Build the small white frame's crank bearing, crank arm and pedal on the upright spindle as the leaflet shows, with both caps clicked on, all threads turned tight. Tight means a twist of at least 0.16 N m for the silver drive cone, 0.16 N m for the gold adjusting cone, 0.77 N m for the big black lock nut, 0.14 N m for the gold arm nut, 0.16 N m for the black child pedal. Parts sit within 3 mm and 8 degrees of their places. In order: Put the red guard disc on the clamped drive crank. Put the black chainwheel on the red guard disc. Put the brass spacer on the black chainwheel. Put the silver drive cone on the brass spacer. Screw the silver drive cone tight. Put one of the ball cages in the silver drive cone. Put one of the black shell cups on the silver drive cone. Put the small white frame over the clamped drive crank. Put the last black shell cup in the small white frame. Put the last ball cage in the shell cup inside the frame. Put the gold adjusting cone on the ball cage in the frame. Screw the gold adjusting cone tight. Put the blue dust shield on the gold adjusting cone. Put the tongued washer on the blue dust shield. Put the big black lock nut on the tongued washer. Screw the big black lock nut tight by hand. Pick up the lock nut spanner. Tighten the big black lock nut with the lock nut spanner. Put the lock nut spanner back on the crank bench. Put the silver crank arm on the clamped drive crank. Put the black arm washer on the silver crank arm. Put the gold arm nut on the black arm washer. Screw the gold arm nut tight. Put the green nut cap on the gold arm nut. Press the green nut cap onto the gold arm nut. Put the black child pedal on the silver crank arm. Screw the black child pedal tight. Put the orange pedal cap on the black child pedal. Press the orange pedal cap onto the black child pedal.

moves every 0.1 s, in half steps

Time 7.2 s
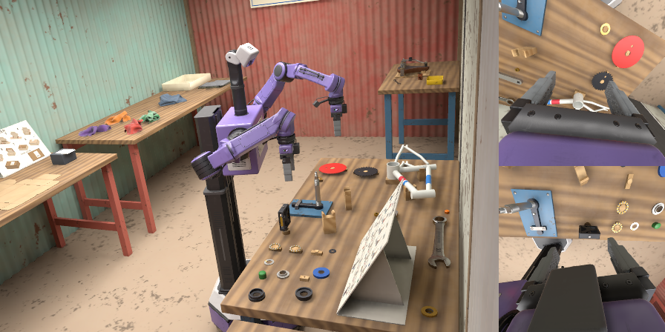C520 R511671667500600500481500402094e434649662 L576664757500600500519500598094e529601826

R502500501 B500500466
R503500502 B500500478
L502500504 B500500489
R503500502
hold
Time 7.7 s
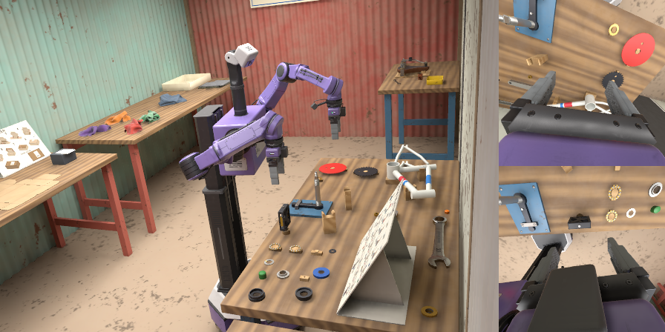C520 R502672664500600500474500404094e425649664 L573664749500600500526500596094e531601821

hold
L500500500
hold
hold
R508504516500496500500 L502510514500508500500
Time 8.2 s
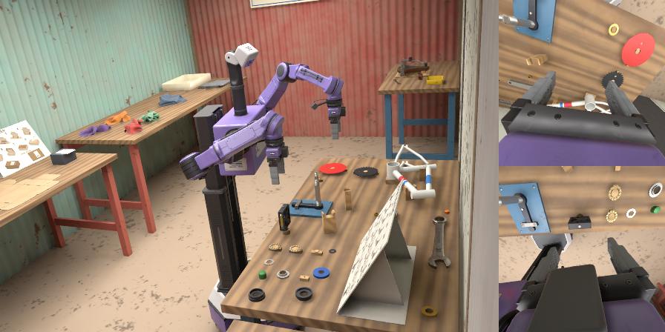C520 R502672664500600500474500403094e425649664 L573664749500600500526500596094e531601821

R519510537500488500500 L504522531498520499500
R537518571498478499500 L508542562498538499500
R552526600500470497500 L513558588500552497500
R562532620500464497500 L514572607498562496500
R566534628500460497500 L515576612498568496500e537512614
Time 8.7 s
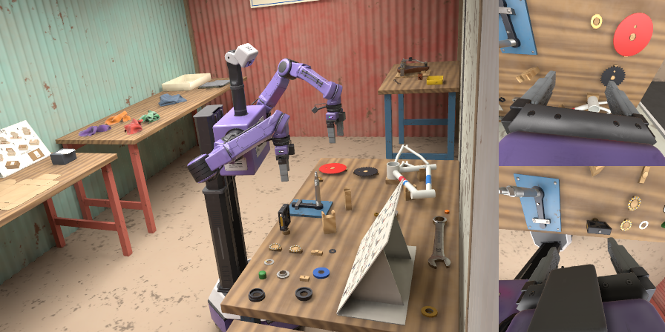C520 R511676680501600500491500400094e435651659 L575674764502600499555500584094e535599836

R566534631500460497500 L514578614497570498500
R568534632502460497500 L515578612497570498500
R568536632502460497500 L512580613497570498500
R566536631502460497500 L512578613498570499500e525556615
R566538628501460496500 L512578613498570499500
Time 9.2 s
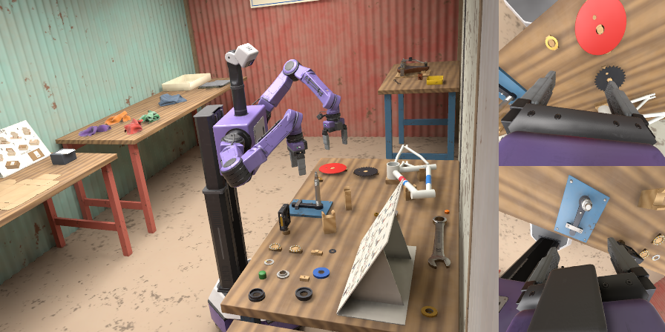C520 R526685710503600501524500403094e467657656 L578693790502600494591500541094e543608864

R566540628501460496500 L514578614498568499500
R565544625502460497500 L512580613496568499500
R562544623504460495500e625544563 L512578613496568499500
R562546620504462495500e616550576 L512576610497568500500
R560550619504462495500e602556583 L509572603497564500500
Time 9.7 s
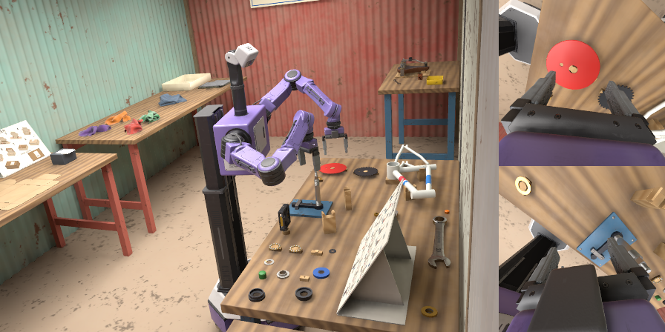C520 R541694739504600503553500415094e499665668 L582711816499600490599500487094e542626889

R560552616502462497500e592560593 L506556580499550502500
R558554615502462497500e579560598 L506538555500534500500
R558554615502464497500e567564607 L502518527501518498500
R558554612502464497500e553564608
R558554612502464497500e541564614
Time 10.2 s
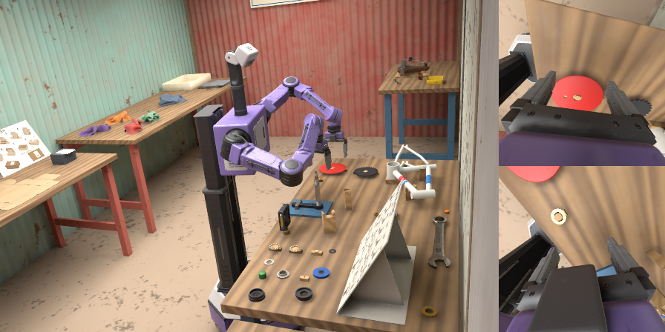C520 R554707766504600506576500435094e517679691 L583720828496599490592500461094e539635897

R558554612502464497500e531560617 L500500500
R556552611504464495500e520554619
R552550603502466497500e512544613
R541540582502474497500e505530589
R529528555502482497500e501520561
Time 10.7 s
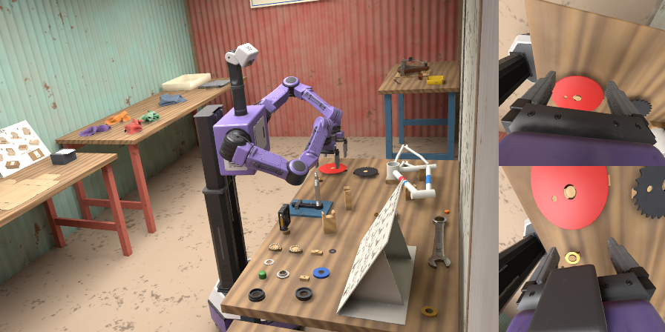C520 R566718790503600508591501458094e523689718 L583720828496599491592500461094e539635897

R515514527502490497500
R507506508501496498500
hold
hold
hold
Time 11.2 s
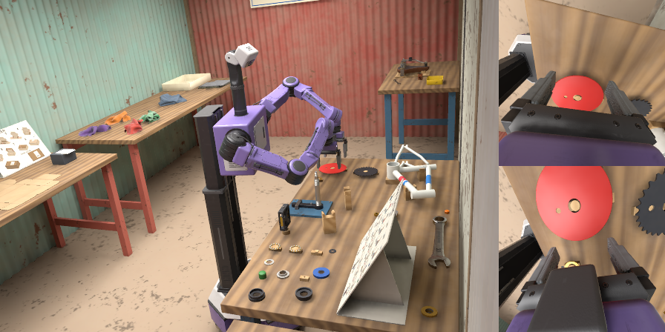C520 R568720794504599509592500461094e523690721 L583720828496599491592500461094e539635897

R503518500500496500490 L498518499499496502490
R506534499500492500500 L496534499499492502500
R507546500500490500500e484528508 L494546498500490500500
R507544500500490500500e483528509 L494542498500490500500
R504534501 L495532496500492500500
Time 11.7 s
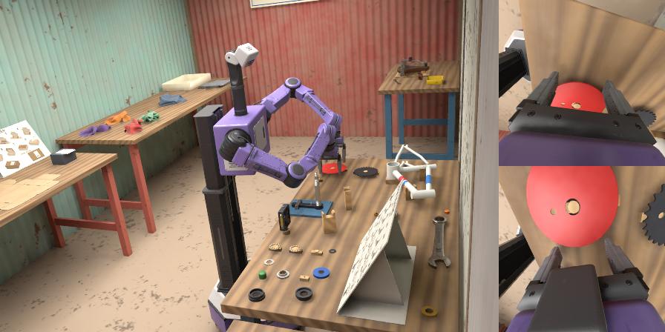C520 R570727794503599510594500467084e520694723 L582727828496599490594500467084e541636896

R503520502500496500500 L495520496
R504510505 L495510494
R502504507 L496504492
R501502508 L499500492
R502500507 L498500493
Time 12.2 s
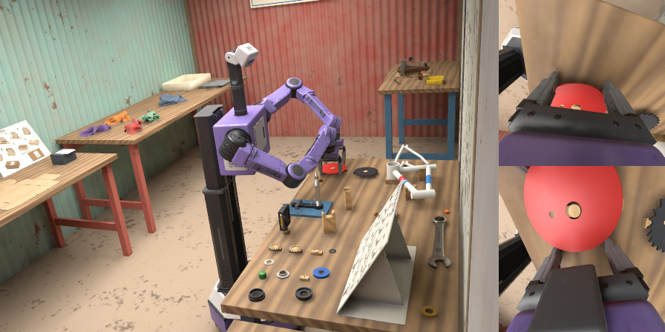C520 R570730795503599510595500469084e520695724 L581729827497599490595500468084e542636895

hold
hold
R502500504
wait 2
R500478500 L496480492e494502508
R498458493 L493460482
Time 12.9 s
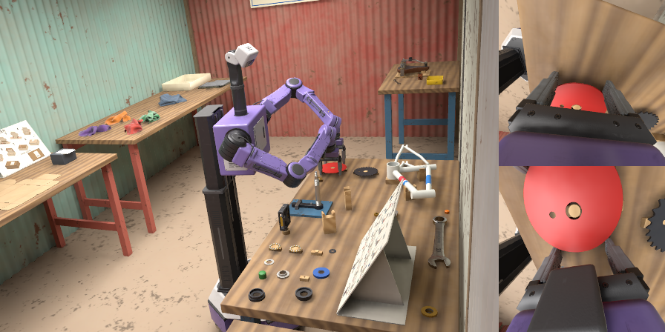C520 R570728795503600509595500469085e520695724 L581728826497600491595500469085e542636895

R490442467e508482463 L487444457
R479440439e500484437 L476442429
R473440414503502500500e493484414 L470440404499502502500
R468442403503504500500e488476400 L466442393
R467444399e483466394 L464444389497504500500
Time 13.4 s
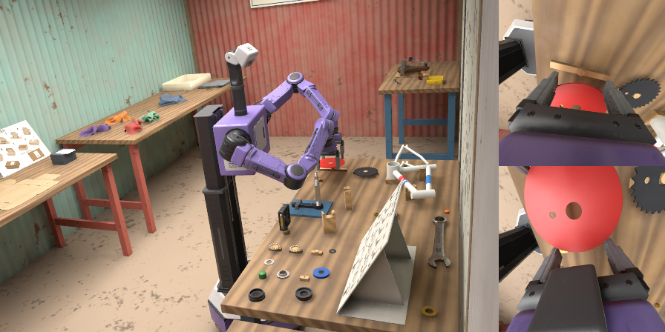C520 R566716780504599510595500468085e520690709 L577716811497600491595500468085e545628886

R465444398e479448389 L462444388496504502500
R465442398500502500500e471444393 L462442388496504502500
R465442398502504501500e463448401 L463442386
R465442398e455454410 L463442386496504502500
R465444398e449454416 L463442386496504502500
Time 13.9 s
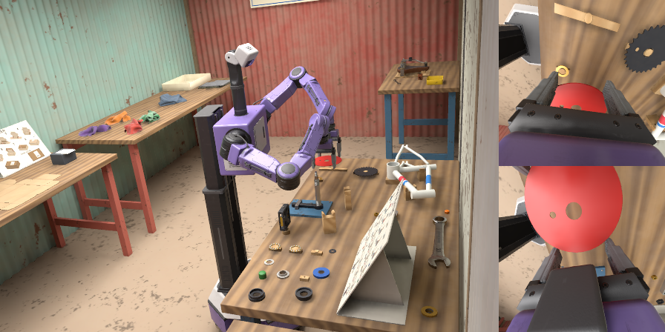C520 R557702753504599510594500466085e513679685 L568702784497600491594500467085e549618867

R465444398500502500500e440442414 L462442388
R465442398500504500500e432438418 L464442389497504500500
R465442398e426442426 L463444386
R465444398e418444432 L465444388499504502500
R465448398e417450444 L464448389498504503500
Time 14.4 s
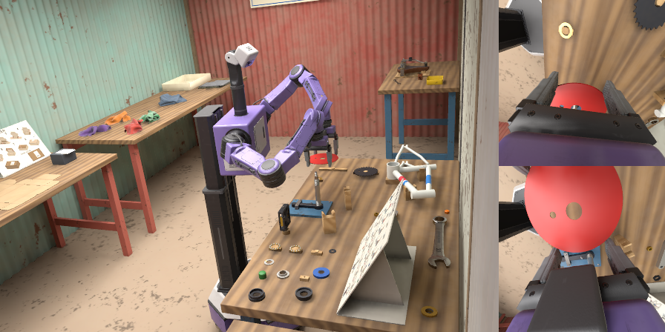C520 R549689729504599509593499464085e497666667 L561689760497600492594500465085e548612846

R465454400502502501500 L465452390496504502500
R466464403500504500500 L465464395
R466474406 L466474396
R469484409 L467484399497502500500
R471492410502502501500 L467492402497502500500e480524414
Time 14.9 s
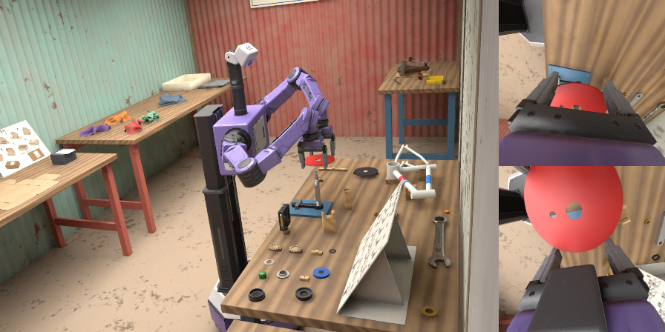C520 R542683708505599509593499463085e477659657 L555683739496600491593500463085e544611825

R470496414e419482484 L469496406
R472500421e427480487 L471498413496502502500
R479498439500502500500 L478498430497502500500
R485500461 L482500451497502500500
R492498481 L489498474
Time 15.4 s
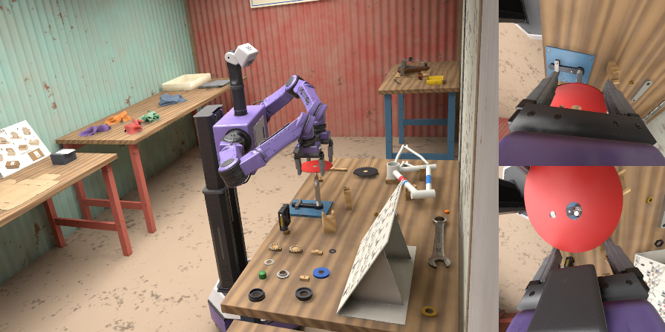C520 R536683691504599509592499462085e462656655 L549683721496600492592501462085e539617809

R498498496502502501500 L494498488
hold
hold
hold
R503514502502496501500 L495512496497496500500
R506528502502494501500 L494526498497494500500
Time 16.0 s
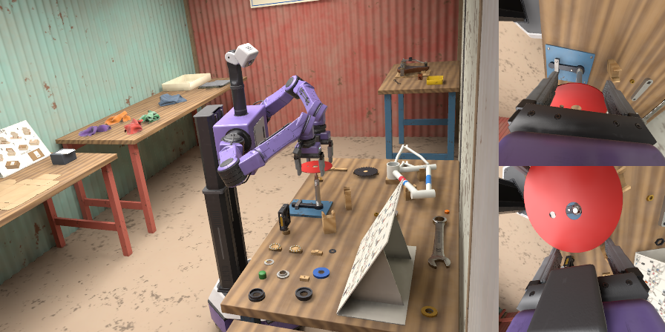C520 R536683690504600509593500462085e461656655 L549683721496599491593500463085e539618808

R506538502502494501500 L494538498497494500500
R503542502501496498500 L495540496
R500542503501498498500 L495542496
R499542504 L495540496500500500500
R499536504 L497536498
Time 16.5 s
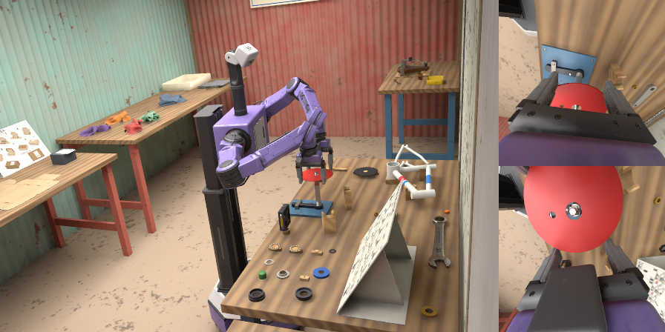C520 R537692690504600509594500465085e459658655 L548692721496599490594500465085e540620807

R501534506 L497534498
R502540504 L497540498
R501550506 L497550498
R500562503 L497564498e512528491
R500572503 L497574498e513534490
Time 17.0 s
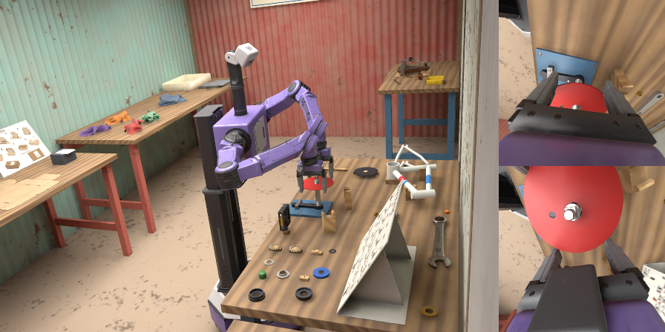C520 R537703690504600509594500465085e457659655 L548703721496599491594501465085e541624805

R500578503 L497578498
R502576504 L497576498
R499562504 L497560498
R499544504 L497544498
R499528504 L497530498
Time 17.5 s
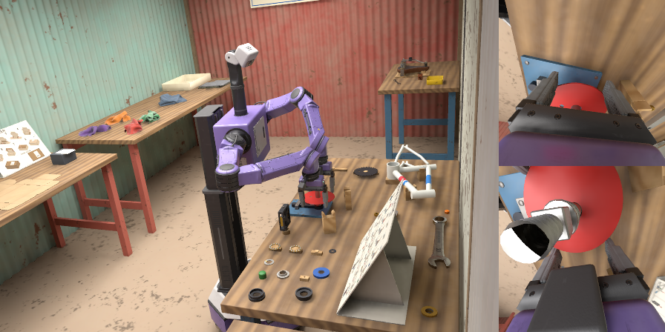C520 R537718690504599509594500465085e456661655 L548718721496599491594501465085e543631803

R501522506 L497522498
R502518504 L497518498e506514499
R502518504 L498516496e509518502
R502518504 L498516496e510520503
R502518504 L497518498e507518500
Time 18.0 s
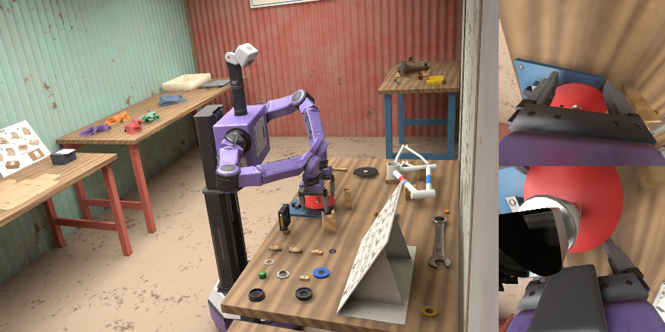C520 R537723690504600509594500465085e456662655 L548723721496600491594500465085e544634802

R502516504 L497518498e507518500
R502516504 L497516498e503512500
L498510496
hold
R499500504 L497500498
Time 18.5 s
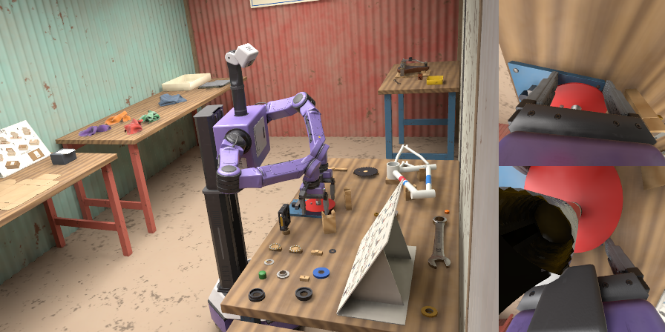C520 R537726690504600509594500465085e456663655 L548726721496600491594500465085e545637802

hold
hold
R500500497502500501507 L500500503497500500507
R496496492 L503496510
R494478485 L507478518
R498456483 L510458523
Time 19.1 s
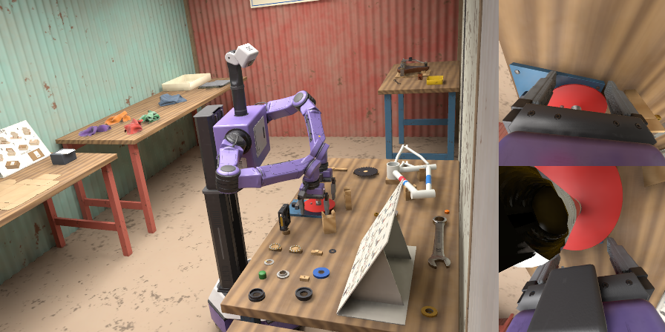C520 R536725689503599510594500465092e455662655 L549725722496599490594500465092e546635804

R521434486 L525448537
R550422490501502498500e544510501 L543452556
R590420498 L568472579499502502500
R616428503503502500500 L586492596498502503500e546492595
R630434508 L594504604496502502500e546504601
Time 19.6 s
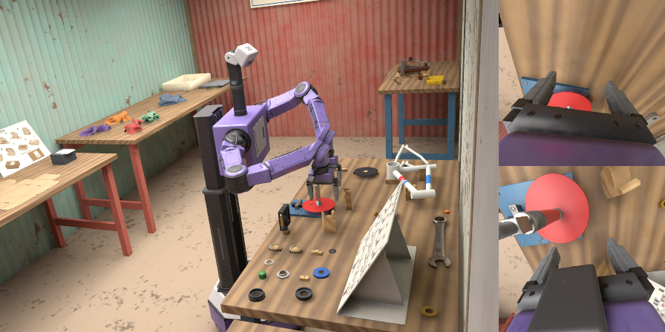C520 R550709686504599511593500465092e468664656 L560716736496599488594500465092e552628819

R626440516503502500500 L595506606496502502500e538508602
R615450530502502497500 L593506606e530512599
R603464543502502497500 L593506606498502503500e524516594
R589482561 L593506606e518518589
R577498577502500497500 L594506607496502502500e513520585
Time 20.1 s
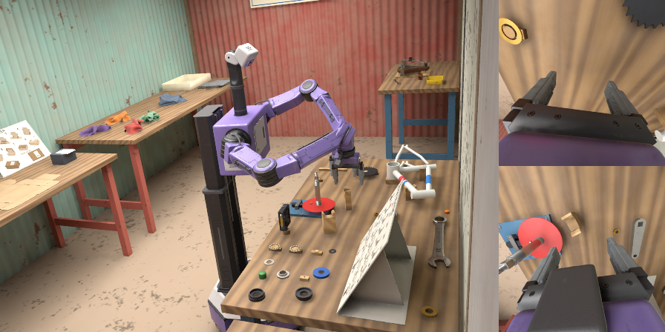C520 R576698694504599513593501464092e495664665 L582718761494599485593500463092e559631842

R566514595 L594506607e509526580
R555524610502502497500 L595504606497500500500
R546532621e562514555 L594504604497500500500
R542538623502502497500e556522558 L594504604496502502500
R542540626e556524565 L591506602
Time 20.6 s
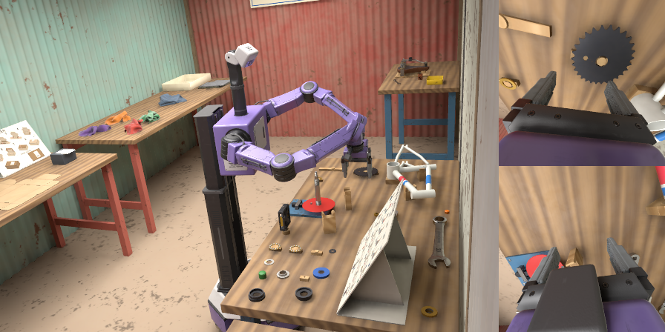C520 R588703719506599515593500463092e510666678 L604719785492598482593500462092e560638858

R541540627504502498500e554522571 L586506596497502500500
R541540627504502498500e554514577 L567504574
R540542626e550514583 L544502551
R540540626502500497500e546514591 L521500526500500500500
R540540626502500497500e542514600
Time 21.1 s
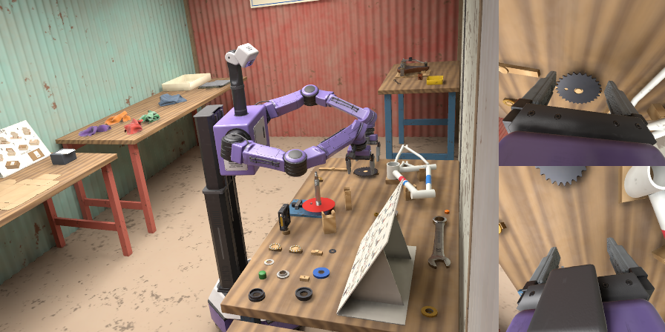C520 R598712748506598517593501462092e523670697 L618720801492598480592500461092e561643863

R539540623504502498500e535512605 L502500501
R537538614
R529530590502502497500
R521518561
R511510531
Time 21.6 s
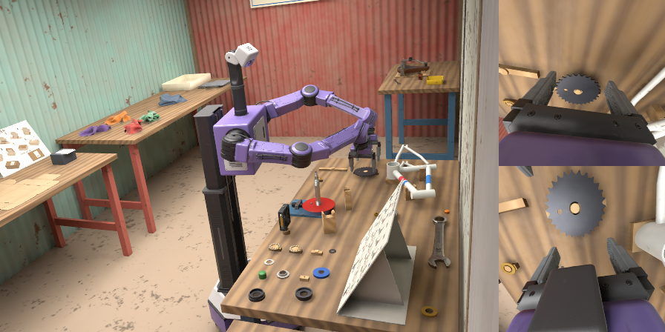C520 R606719772507598519592501461092e529670718 L618720801492598481592500461092e561643863

hold
hold
hold
hold
R500518500500500500486 L500516500500500500486
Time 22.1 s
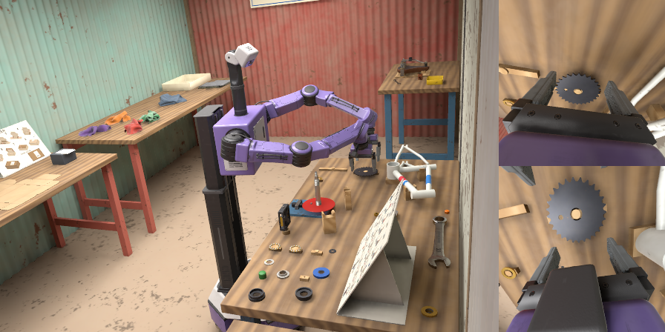C520 R606720773508598519592500461092e530670720 L618720801492598481592500461092e561643863

R502534501 L498534499
R500546503 L498546496
R502544504e494522508 L498544496
R501532506501500498500e497520508 L498532496
R501520506 L496520495
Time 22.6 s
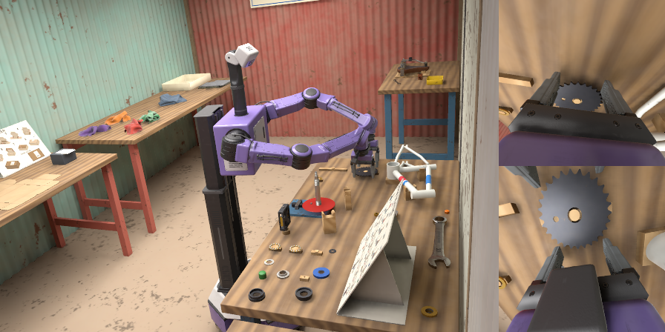C520 R606729774508598519592500461078e529674721 L618728801491598481592500461078e562646862

R502508504 L496508495
R502504507 L498504493
R502502507 L498502493
R502500507 L498502493
R502500504 L496500495
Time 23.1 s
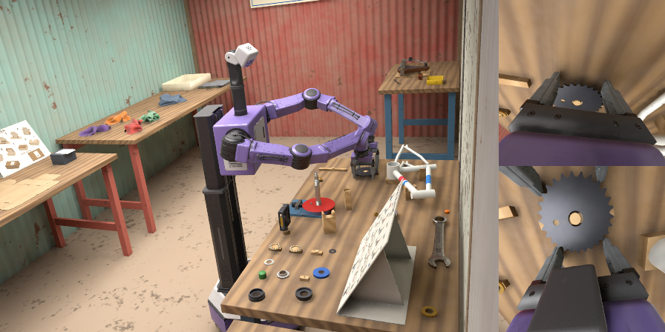C520 R607730775508598519592500461078e529674723 L617730800492598481592500462078e562647861

hold
R502500504
hold
hold
R499478502 L493480492
R494456495 L488458486
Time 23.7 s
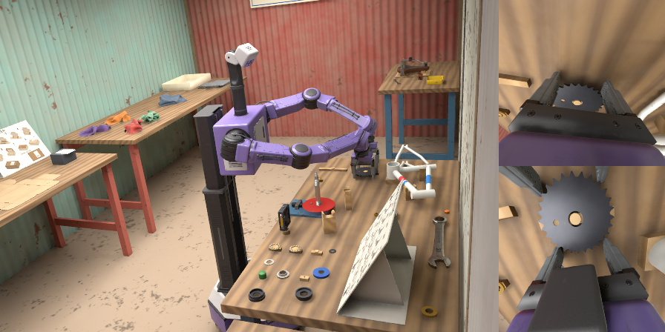C520 R607729775508598519592500462078e529674723 L617729799492598481592500462079e562646861

R477440475 L471442465
R456438452e486496409 L453438444
R441440432e474502389 L436440423e494462488
R433440423e465500388 L428440413e493460480
R428442420e458492390 L424442412499502502500e493460472
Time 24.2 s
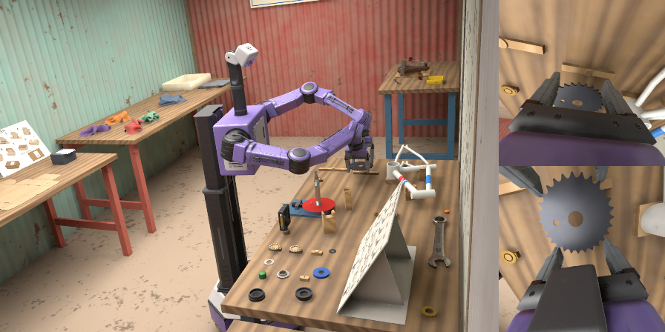C520 R597716763509598519592499461079e525672703 L608716788493598481593500462078e560637859

R428442420e453484396 L422440410e492458464
R428442420e447480404 L422440410e491460463
R428442420e444476412 L422440410e490462457
R428440420e439472415 L422442410
R428440420e436474423 L422442410
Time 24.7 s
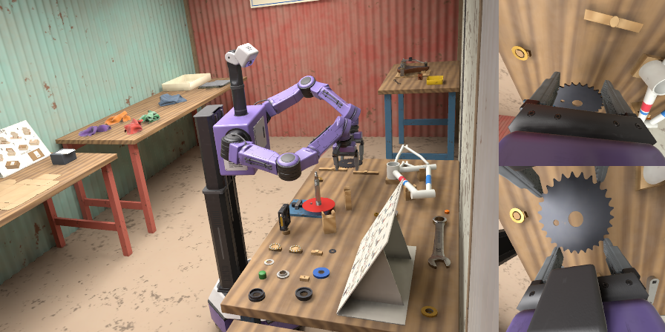C520 R580703743509598519592499461079e513668680 L591703768493598482593500462078e558627850

R428440420e432474431 L422442410
R428442420e425470433 L422440410
R428442420e425468440 L422440410
R428444420e418472445 L424442412
R430448421e420476454 L426446413
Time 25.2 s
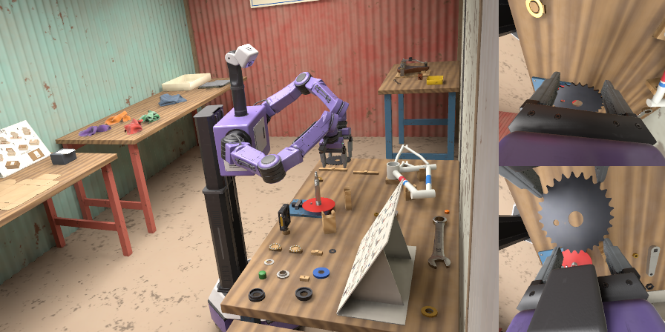C520 R564690724509598519592499461079e495661665 L574690749493598482593500462079e553620837

R430454424 L427454414
R435468427 L429468418
R437476431 L434476422
R440486434 L436486426
R440494437 L437492427
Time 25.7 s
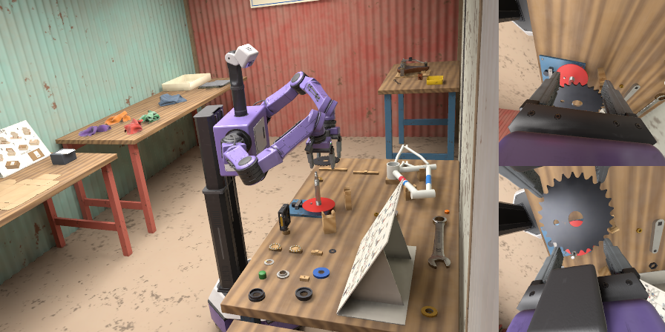C520 R550683708509598519592499461079e475657657 L561683732493598482592500462079e546617822

R443498439 L439496431
R448500443 L444498435
R458498456 L454498448
R472498471 L468498463
R486498489 L483498479
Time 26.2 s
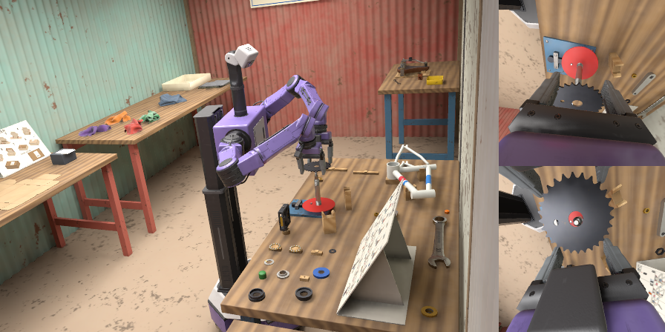C520 R538683694509598519592499461079e459656655 L548683718492598482592500462079e541618811

L492498491
hold
hold
R500514503502498501500 L495510496497498500500e509504502
R500528503502496501500 L495524496497496500500
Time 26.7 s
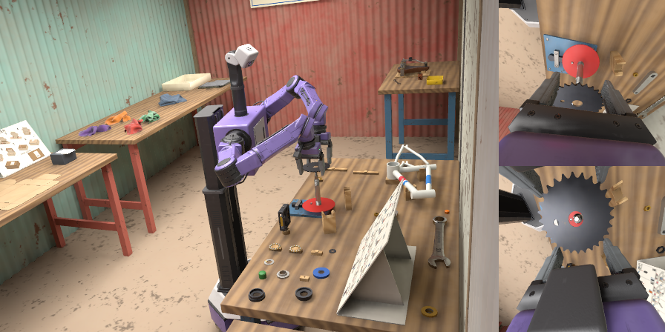C520 R537683693508598519592500461079e458655655 L548683718492598482592500462079e540618810

R502540504 L495536496
R501542506 L497540498
R501542506501498498500 L495540496
R499538504 L495540496
R501536506 L495536496
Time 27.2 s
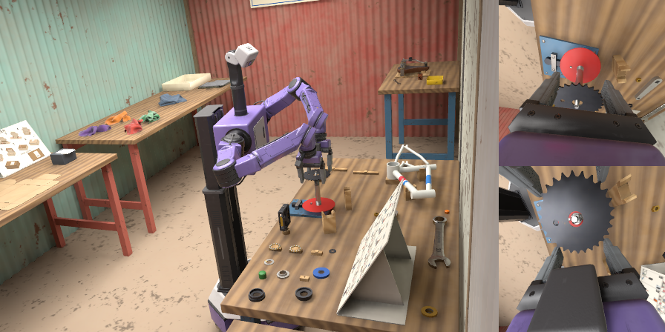C520 R537693693508598519593500463079e456656655 L547692717492598481593500463079e542620809

R501532506 L497534498
R501540506 L497540498
R501550506 L497550498
R501564506 L497564498
R499572504 L497572498
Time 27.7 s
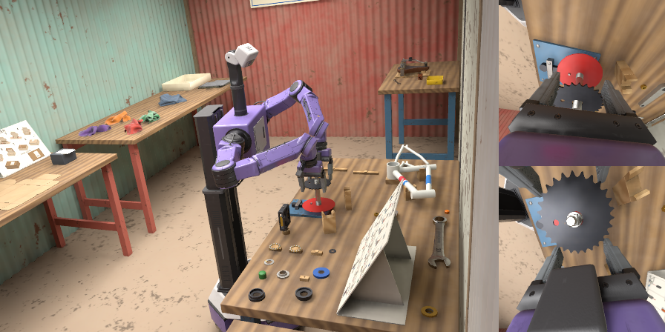C520 R538702693508598519593499463079e454657655 L548701718492598481593500463079e543624808

R499576504 L497578498e511536486
R500574503e500518500 L495574496e509538484
R502558504 L497560498e507532488
R501544506 L497542498
R501526506 L497528498
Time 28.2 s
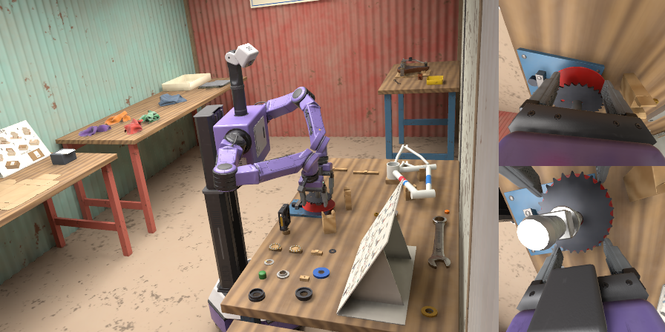C520 R538719693508598519593500463079e454660655 L548718717492598481593500463079e545632805

R499520504 L497520498
R502516504 L497516498
R502516504 L498516496
R502516504 L497516498
R501514506 L497514498
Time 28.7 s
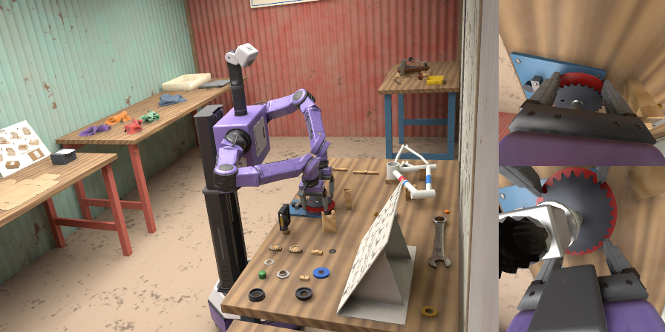C520 R538723693508598519593499463079e454661655 L547723717492598481593500463079e545634804

L497508498
hold
hold
hold
R498502499502500501507 L500500503500500500507
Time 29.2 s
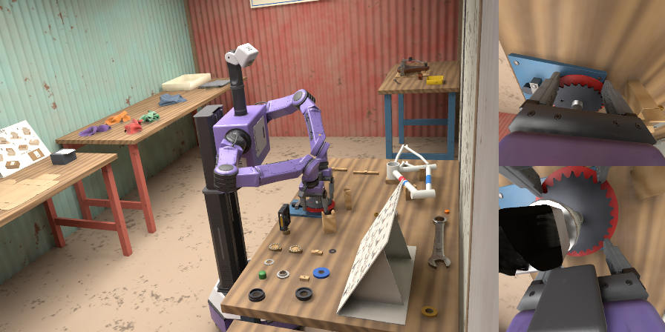C520 R537724693508598519593499463079e454661655 L547724718493598481593500463079e545634804

R496498492 L503496510
R494480485 L505480516
R489456484500502500469 L509458522
R476434505493508502500 L516442542500498500500
R460422530486518505500 L526438565503498500500
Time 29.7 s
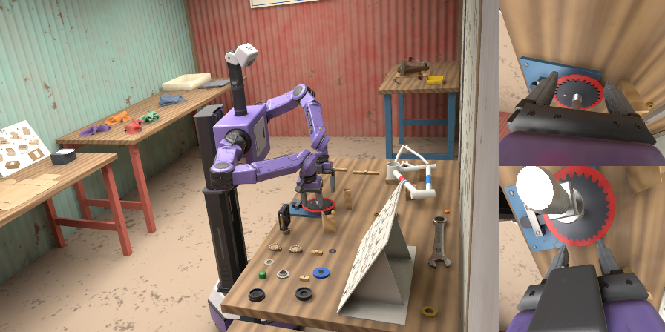C520 R534716692507598517592500460055e451659656 L550716723493598481593500464086e546629808

R442420559479530511500 L537450596504496498500e521448584
R430424582475538516500 L544462617507496498500e523454598
R426432597471542521500 L549470630507494498500
R432440599470544523500 L552474633508494499500
R450454598472544524500 L552474633508494499500
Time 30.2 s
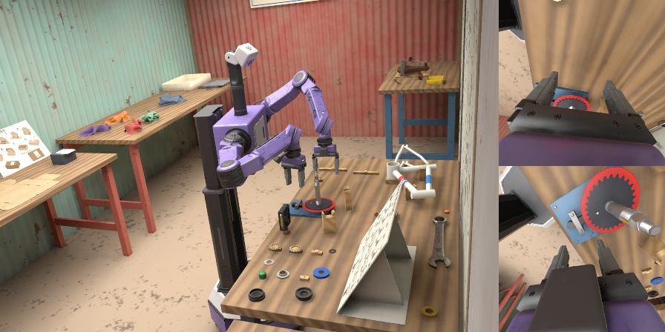C520 R519699711496600495575500434055e459658655 L560708751496599485595499468086e550617831

R472468597475544526500 L552474633508494499500
R497486599477542527500e673472544 L552474633508494499500e493480608
R519500600478542529500e668468563 L551474634508496499500e489488607
R541518602481540528500e658476580 L551474634508496499500e483494605
R559530601483542529500e641486592 L551474634510494497500e478496601
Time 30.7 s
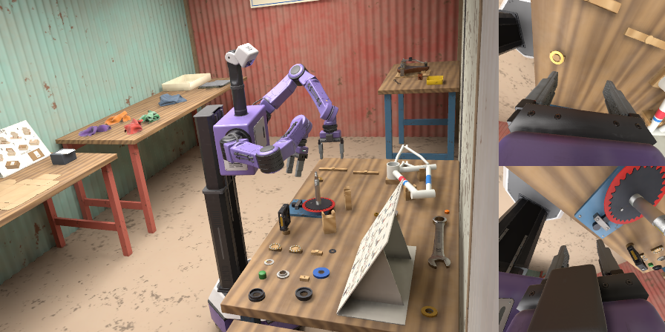C520 R520698731473595483552500415055e497652666 L571702778497599489596499471086e548612857

R568538602487542530500e625498603 L550474632511494499500e473500598
R575540603490542530500e609508608 L550474632511494499500e470504593
R575540605493540530500e591516612 L552474633508494499500e465510589
R577540607494540531500e580524616 L551472634508494499500e463514585
R577542607496542532500e566530621 L549474630508494499500e463516575
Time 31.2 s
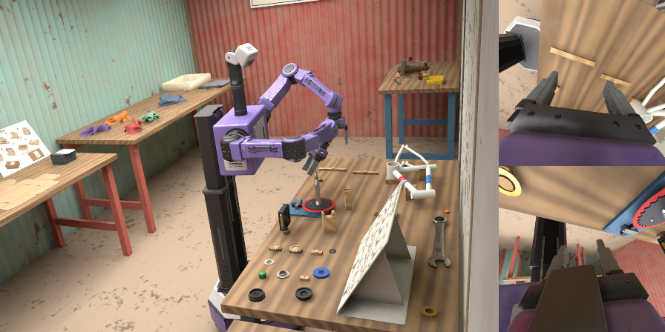C520 R537706755445583487522500402055e522653692 L582695808499600495597500476086e541614879

R577542607497542530500e554534627 L545476622508496499500e466518564
R577540604500540530500e542538630 L536482595508496499500e475514546
R570536599502538527500e531540634 L526486565
R556528578504530521500e517538613 L513492535
R538520552503522512500
